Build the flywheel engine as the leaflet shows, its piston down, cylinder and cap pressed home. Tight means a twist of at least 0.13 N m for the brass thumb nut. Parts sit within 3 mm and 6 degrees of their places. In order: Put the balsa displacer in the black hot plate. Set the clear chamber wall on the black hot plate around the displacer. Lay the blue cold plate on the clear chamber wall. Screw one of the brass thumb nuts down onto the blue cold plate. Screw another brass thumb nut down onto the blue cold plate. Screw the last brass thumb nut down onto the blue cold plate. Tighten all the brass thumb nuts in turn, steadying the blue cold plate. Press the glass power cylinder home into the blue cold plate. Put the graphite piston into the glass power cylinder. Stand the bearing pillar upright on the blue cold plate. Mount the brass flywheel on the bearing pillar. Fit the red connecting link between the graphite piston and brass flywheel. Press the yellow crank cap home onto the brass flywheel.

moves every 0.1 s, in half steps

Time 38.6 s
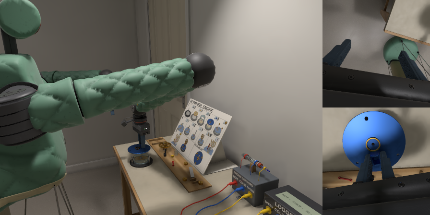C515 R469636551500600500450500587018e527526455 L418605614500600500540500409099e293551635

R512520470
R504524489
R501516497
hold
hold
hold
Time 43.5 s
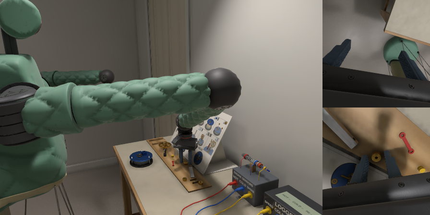C515 R524651531500600500409500541033e538536420 L418605614500600500540500408099e293552635

hold
R498500496
hold
hold
R499496498500500500467
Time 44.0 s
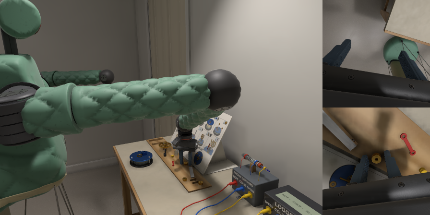C515 R524652531500600500409500541033e538536420 L418605614500600500540500409099e293552635

hold
hold
hold
hold
hold
R493474499500498500500
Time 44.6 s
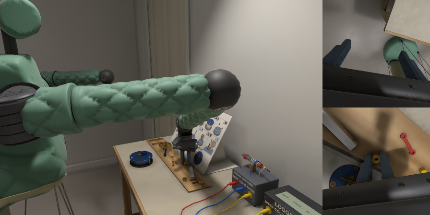C515 R523652531500600500409500541017e538536420 L418605614500600500540500409099e293552635

R480454500500494500500
R450456506500486500500
R418472510500478500500
R402482513500472500500e494490543
R394482515500470500500e491488555
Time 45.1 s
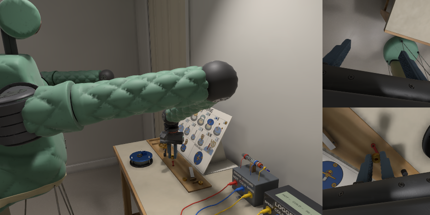C515 R505643533500600500403500523017e537531424 L418605614500600500540500409099e293552635

R398482513500470500500
R395482512500470500500
R397482511500472500500
R398482513501472502500
R398484513501470502500e482496566
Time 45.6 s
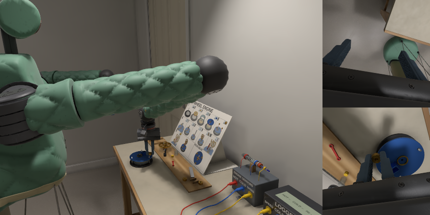C515 R477639537500600500400500496017e534528437 L418605614500600500540500408099e293551635

R400484512500470500500
R402484513500472500500
R415492511500476500500
R443512505500484500500
R476528500
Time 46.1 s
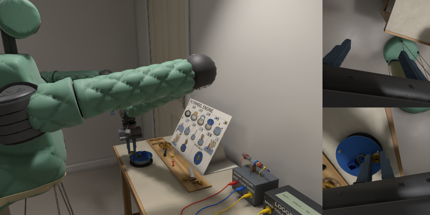C515 R456639540501600500403501475017e528527453 L417605614500600500540500408099e293551635

R492520497501498502500
hold
R499498498
hold
hold
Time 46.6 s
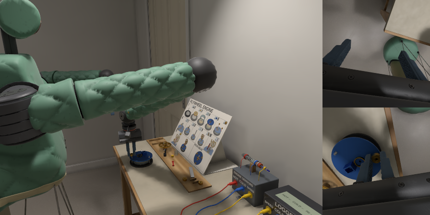C515 R456642540500600500403500474017e528530454 L418605614500600500540500408099e293551635

R499496498
R501500497
R502506499
R500510500
R500510500
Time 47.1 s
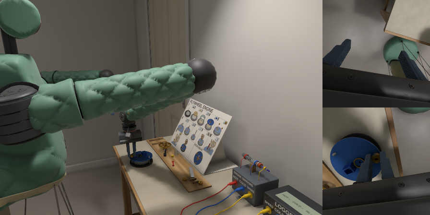C515 R456643540500600500403500474017e528531454 L418605614500600500540500408099e293551636

R499508498
hold
R499500498
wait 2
R499500498500520500500
R499500498500544500500e497506508
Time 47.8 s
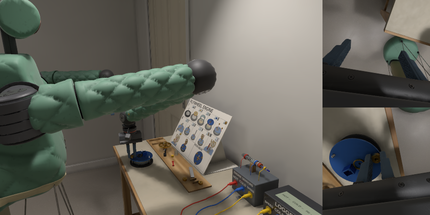C515 R456644540500600500402500480017e528532454 L418605614500600500540500409099e293551636

R499500498500574500500
R499500498500596500500
R499500498500608500500
R499500498500612500500
R499500498500612500500e502526499
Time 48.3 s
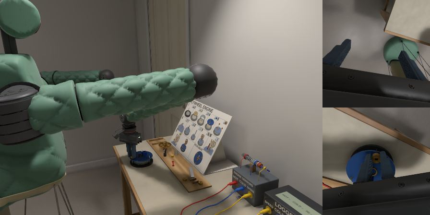C515 R456644540500600500422500562017e529536453 L418605614500600500540500409099e293551636

R499500498500610500500
R499500498500612500500
R499500498500612500500e503530496
R499500498502614499500
R499500498502612499500
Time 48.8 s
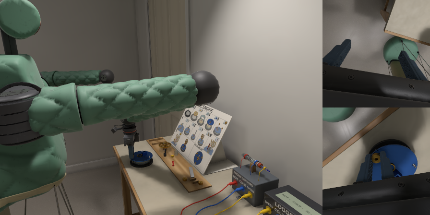C515 R456644541500600500514500599017e530541451 L418605614500600500540500409099e293552636

R499500498500612500500e503530496
R499500498500612500500
R499500498502612499500
R499500498502610499500e503536492
R501500497500608500500e503532492
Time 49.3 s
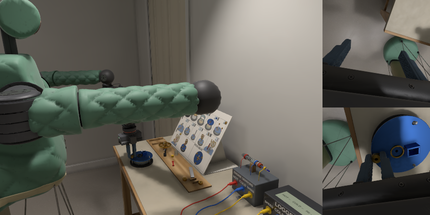C515 R456644541501600500593500538017e531549448 L418605614500600500540500408099e293551636

R501500497501610502500
R499500498502612499500e501534493
R499500498500612500500
R499500498500612500500
R498500496500612500500e499536494
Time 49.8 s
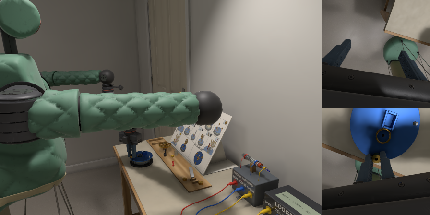C515 R456644541500600500580500440017e532557445 L418605614500600500540500408099e293551635

R498500496500612500500
R498500496500610500500
R498500496500610500500
R498500496500612500500e495544494
R498500496500608500500
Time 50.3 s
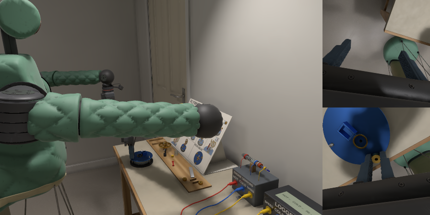C515 R456644541500600500488500401017e531567442 L418605614500600500540500409099e293551635

R499500498500574500500
R499500498500528500500
hold
hold
R499500498500480500510
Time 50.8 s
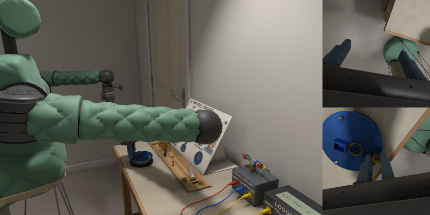C515 R456644541500600500456500410017e531571441 L418605614500600500540500409099e293551635

R499500498500454500509e501482511
R499500498500424500500
R499500498500400500500
R498496496500390500500e501466515
R498494496502384499500
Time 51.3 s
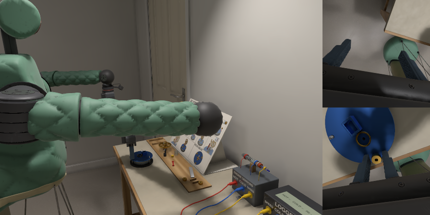C515 R456645541500600500528499404026e532563443 L418605614500600500540500409099e293551635

R498496496502388499500e498462519
R498498496500388500500
R499496498500388500500
R499496498500386500500
R499496498500388500500e498470514
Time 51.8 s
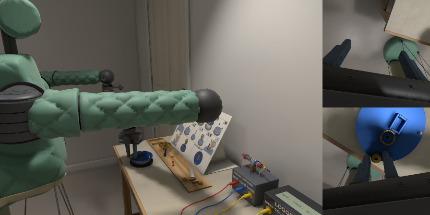C515 R456644541500600500597500478026e532554446 L418605614500600500540500408099e293551635

R499498498500390500500
R499498498500392500500
R499496498500392500500e496472515
R498496496500394500500
R498496496500394500500
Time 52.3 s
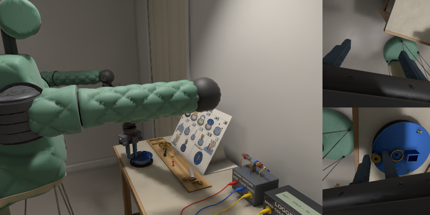C515 R456644541500600500570500571026e531545449 L418605614500600500540500409099e293552635

R499498498500392500500
R499498498500392500500e494478516
R499498498500394500500
R499496498500392500500
R498498496500394500500
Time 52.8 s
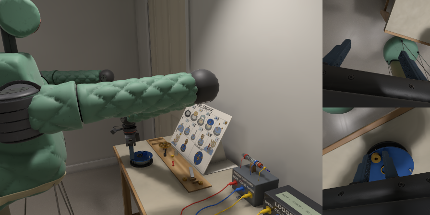C515 R456644541500600500477500597026e530539452 L418605614500600500540500408099e293550635

R498496496500392500500
R498496496500392500500e493480514
R499496498500392500500
R499496498500392500500
R499498498500394500500
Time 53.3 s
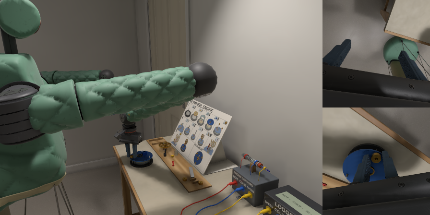C515 R456644541500600500405500531026e529534454 L418605614500600500540500408099e293551635

R499498498502394499500e494486511
R499496498502400499500
R498496496500438500500
R498498496500476500500
hold
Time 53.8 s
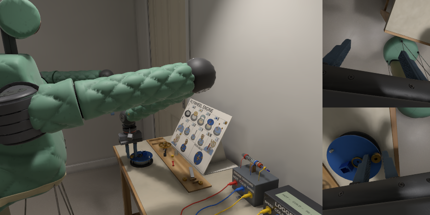C515 R456644541500600500407500464026e528530455 L418605614500600500540500408099e293551635

hold
R501498497500522500474
R499496498500546500500
R499496498500572500500
R499498498500594500500e501516502
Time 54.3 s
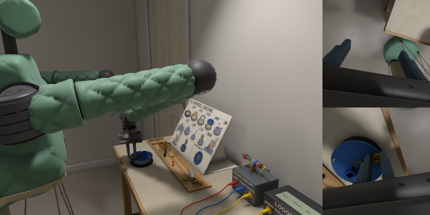C515 R456644541500600500400500494018e529532454 L418605614500600500540500408099e293551635

R499498498500606500500
R499498498500608500500
R499498498500606500500
R499498498500606500500e501522502
R499498498500608500500
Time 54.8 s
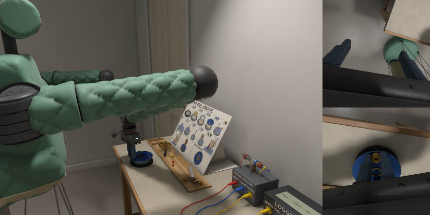C515 R456644541500600500442500581017e530537452 L418605614500600500540500409099e293551636

R499498498500608500500
R499498498500606500500
R499498498500606500500e503522496
R498498496500606500500
R498498496500610500500
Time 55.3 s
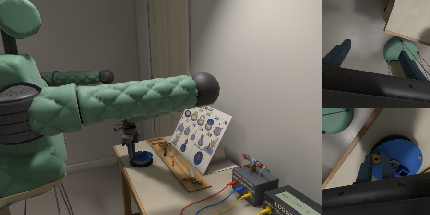C515 R456644541500600500538500593017e531542450 L418605614500600500540500409099e293552635

R498498496500608500500
R498498496500606500500
R498498496500608500500e501526497
R498498496500608500500
R498498496500610500500
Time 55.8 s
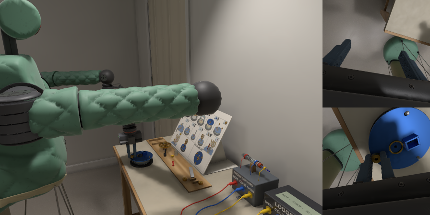C515 R456644541500600500599500516017e531550448 L418605614500600500540500408099e293552635

R498498496500612500500
R498498496500612500500e499538494
R496498497500612500500
R496498497500614500500e499536494
R497498499500612500500
